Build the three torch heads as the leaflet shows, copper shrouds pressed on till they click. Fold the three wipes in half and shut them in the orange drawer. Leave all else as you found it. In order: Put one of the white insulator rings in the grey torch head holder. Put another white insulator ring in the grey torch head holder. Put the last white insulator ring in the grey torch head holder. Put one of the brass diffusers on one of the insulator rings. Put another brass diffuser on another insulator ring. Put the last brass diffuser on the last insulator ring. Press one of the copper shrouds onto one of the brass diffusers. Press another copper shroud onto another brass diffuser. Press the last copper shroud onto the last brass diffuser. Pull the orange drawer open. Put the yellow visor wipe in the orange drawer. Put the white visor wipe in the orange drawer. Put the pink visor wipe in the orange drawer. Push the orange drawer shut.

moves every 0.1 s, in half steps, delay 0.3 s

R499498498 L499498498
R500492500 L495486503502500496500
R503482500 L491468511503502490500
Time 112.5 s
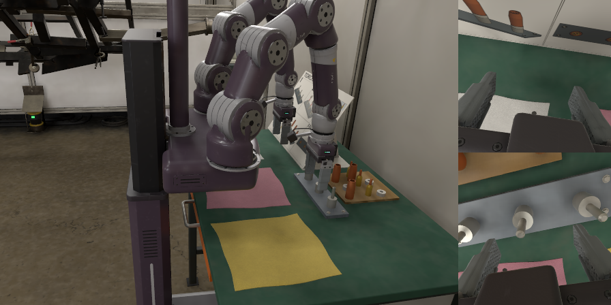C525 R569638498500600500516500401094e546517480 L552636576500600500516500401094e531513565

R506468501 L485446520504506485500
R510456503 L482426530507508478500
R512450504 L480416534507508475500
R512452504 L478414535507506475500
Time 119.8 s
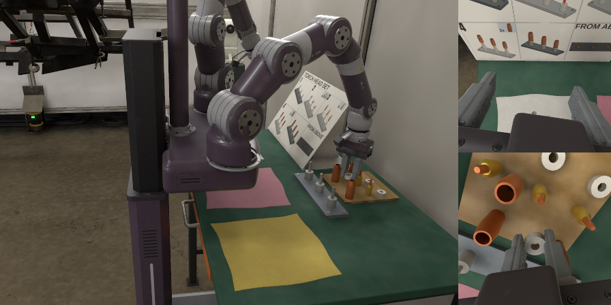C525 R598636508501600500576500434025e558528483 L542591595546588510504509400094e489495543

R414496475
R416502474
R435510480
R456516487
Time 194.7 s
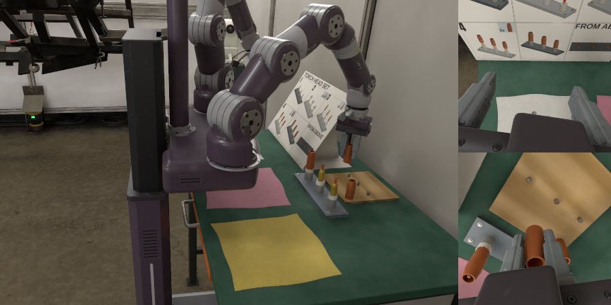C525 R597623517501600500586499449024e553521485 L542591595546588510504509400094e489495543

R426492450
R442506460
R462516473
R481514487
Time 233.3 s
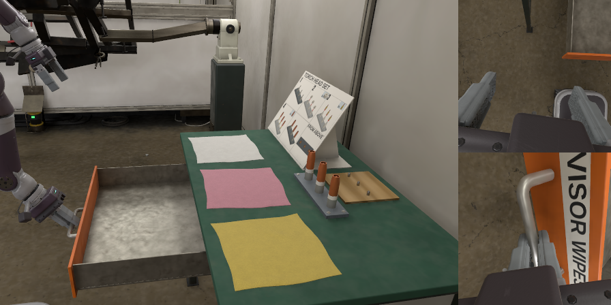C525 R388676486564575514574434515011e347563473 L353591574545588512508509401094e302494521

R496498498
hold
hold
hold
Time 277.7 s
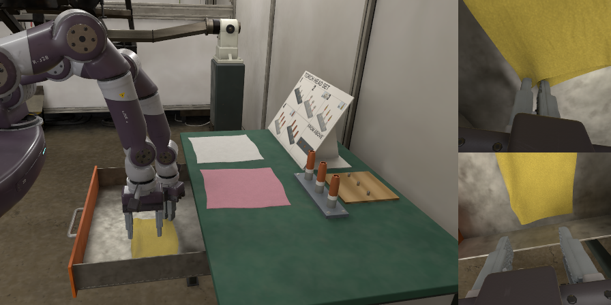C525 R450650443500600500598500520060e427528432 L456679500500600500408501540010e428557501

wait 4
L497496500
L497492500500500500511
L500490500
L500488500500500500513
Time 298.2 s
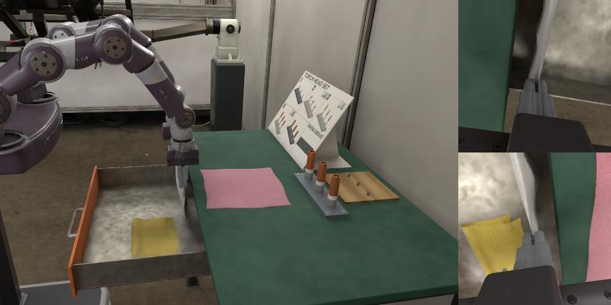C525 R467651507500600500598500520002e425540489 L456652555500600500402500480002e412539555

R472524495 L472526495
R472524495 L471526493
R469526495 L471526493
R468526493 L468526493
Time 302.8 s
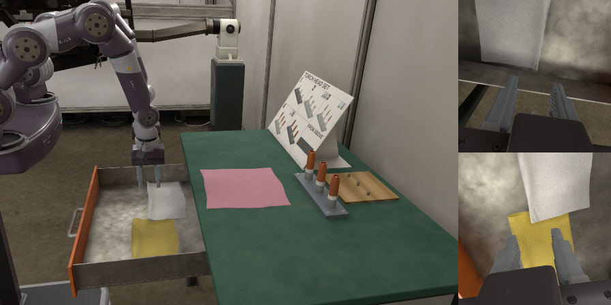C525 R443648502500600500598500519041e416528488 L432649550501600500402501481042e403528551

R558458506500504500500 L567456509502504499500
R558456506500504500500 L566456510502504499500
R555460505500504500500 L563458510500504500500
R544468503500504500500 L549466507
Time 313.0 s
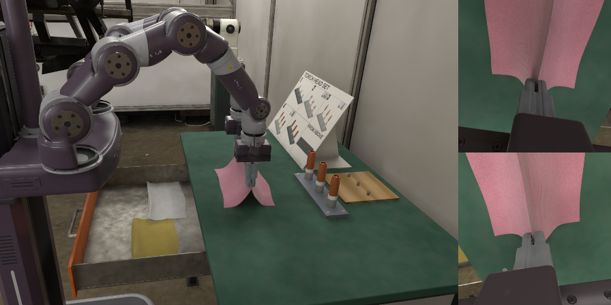C525 R519634485501600500599499514002e472528466 L511635533500600500401500486002e459530534

R480460497 L480460497
R472468495 L471468493
R465476492 L464476494
R457486491 L457486491
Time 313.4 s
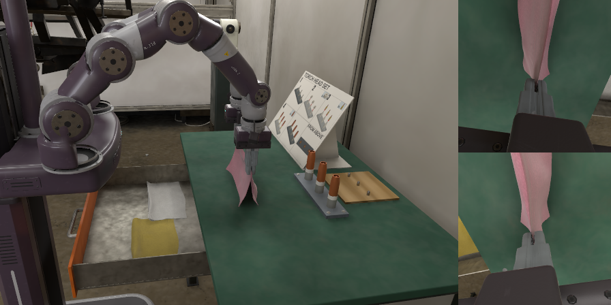C525 R518624485501600500599499514002e468522464 L510625533500600500401500486002e455524534

R451492490 L451492490
R451496490 L451496490
R454498491 L454498491
R461498493 L460500492
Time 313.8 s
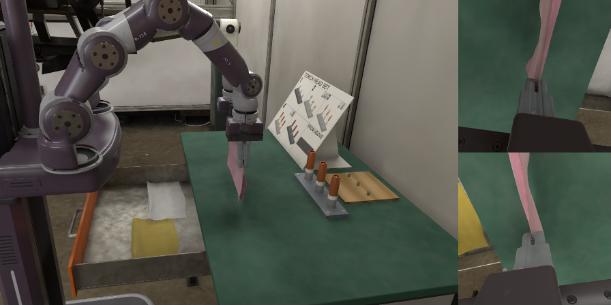C525 R511619484501600500599499514002e462516463 L503620532500600500401500486002e449518533

R467498494 L468498493
R474500494 L477498494
R483498497 L483500497
R492498499
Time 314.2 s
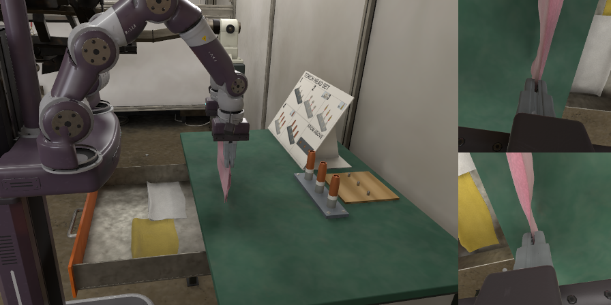C525 R502619482501600500599499514002e457512461 L494620530500600500401500486002e444513532

hold
hold
hold
hold
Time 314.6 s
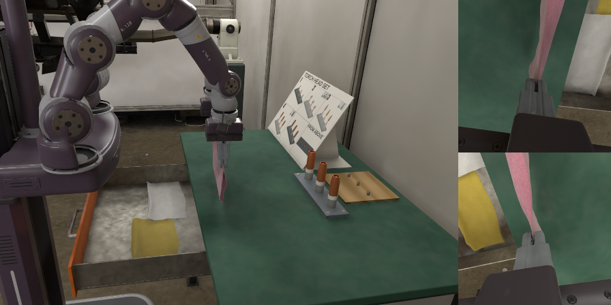C525 R498619481501600500599499514002e455510461 L491620529500600500401500486002e442512532

hold
B496501500
B489504500
B479508500
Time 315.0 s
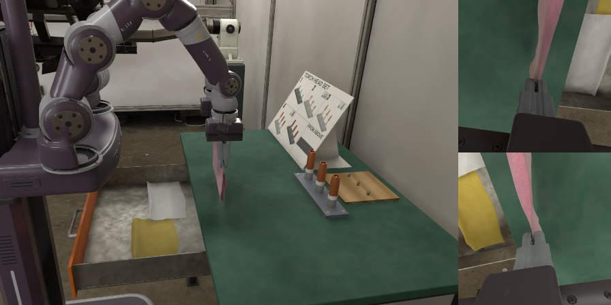C525 R498619481500600500599499514002e455510461 L491620529500600500401500486002e442512532

L491494501500500500500 B469511500
B460514500
B452516500
B446518500
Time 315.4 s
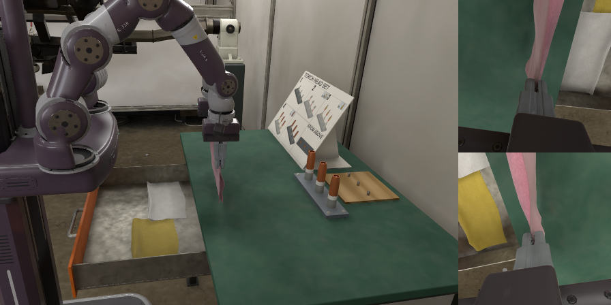C525 R494619481500600500599500514002e450510461 L487620530500600500401500486002e437512533

B441520500
B437522500
L498500501 B434523500
B433523500
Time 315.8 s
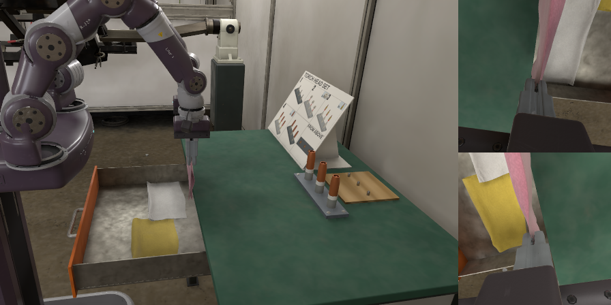C525 R473619484500600500599500514002e430510464 L466620533499600500401499486002e417512535

B434523500
B436522500
B441520500
B445519500
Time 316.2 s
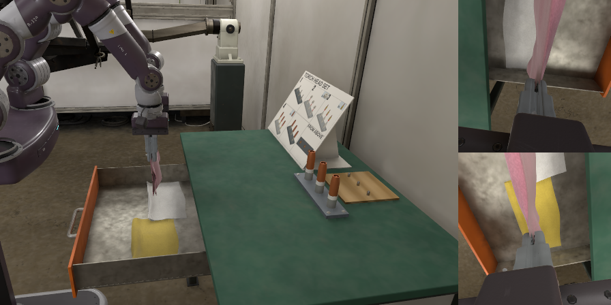C525 R444619488501600500599499514002e401510468 L437620537500600500401500486002e389512539

B451517500
B459514500
B467511500
B476508500
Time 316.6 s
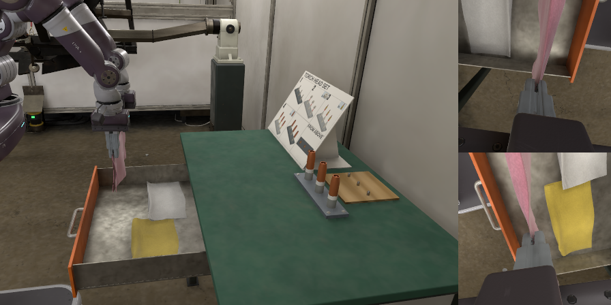C525 R418619492501600500599499514002e375510472 L410620540500600500401500486002e362512543

B486505500
hold
hold
hold
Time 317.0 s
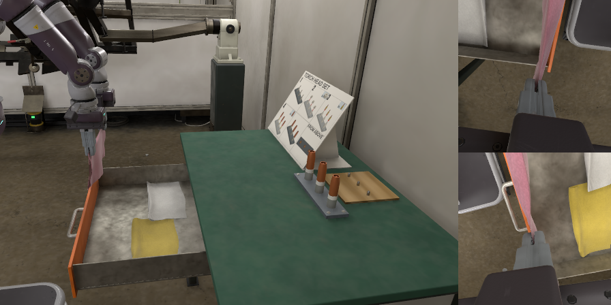C525 R402618494501600500599499514002e359510474 L395620542500600500401500486002e347512545

hold
hold
hold
hold
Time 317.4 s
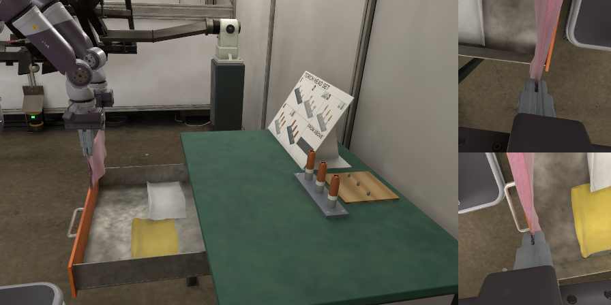C525 R402619494500600500599500514002e358510474 L394620542499600500401499486002e346512545

hold
hold
hold
hold
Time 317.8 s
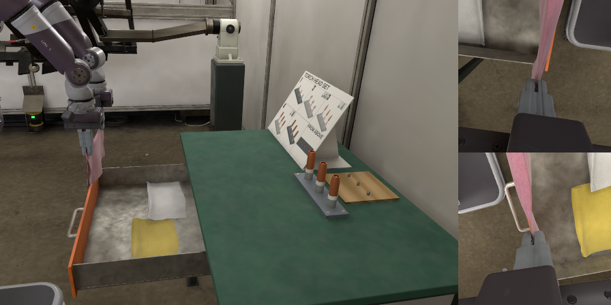C525 R401619494501600500599499514002e358510474 L394620542500600500401500486002e346512545

hold
hold
hold
hold
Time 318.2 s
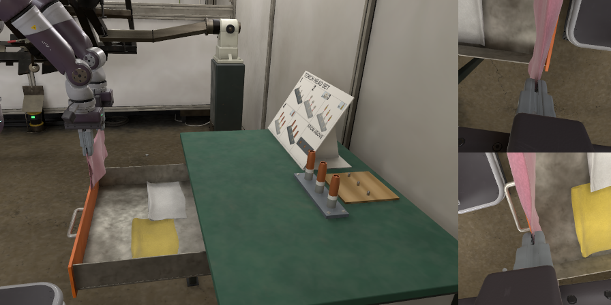C525 R401619494501600500599499514002e358510474 L394620542500600500401500486002e346512545

hold
hold
hold
hold
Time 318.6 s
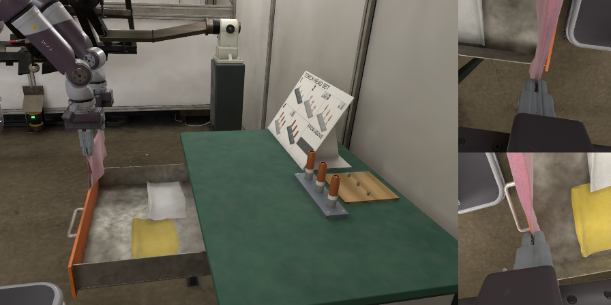C525 R401619494501600500599499514002e358510474 L394620542500600500401500486002e346512545

hold
hold
hold
hold
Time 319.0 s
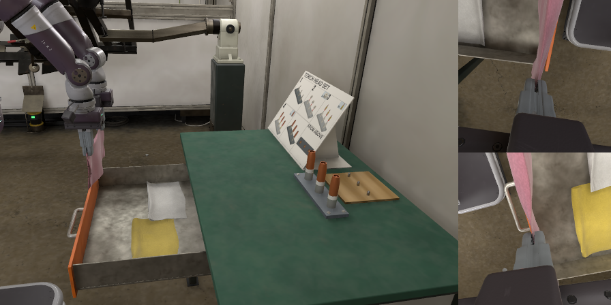C525 R401619494501600500599499514002e358510474 L394620542500600500401500486002e346512545

hold
hold
hold
hold
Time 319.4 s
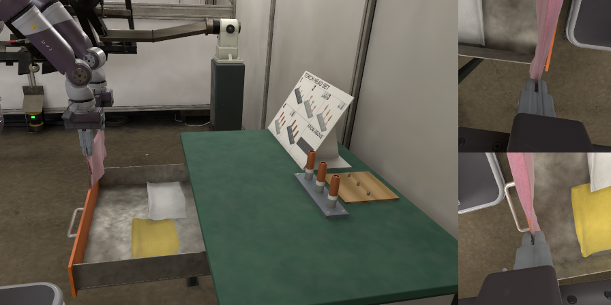C525 R401619494501600500599499514002e358510474 L394620542500600500401500486002e346512545

hold
hold
R499506498 L497506500
R500516497500498500500 L496516498500498500500
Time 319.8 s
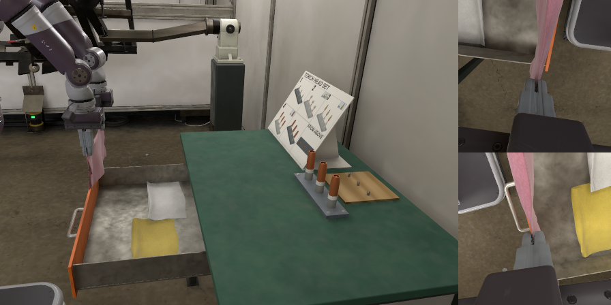C525 R401619494501600500599499514002e358510474 L394620542500600500401500486002e346512545

R500530497 L497530495500496500500
R503540498500496500500 L497540495
R503550498500494500500 L494550495500496500500
R502554496500494500500 L494552495500494497500
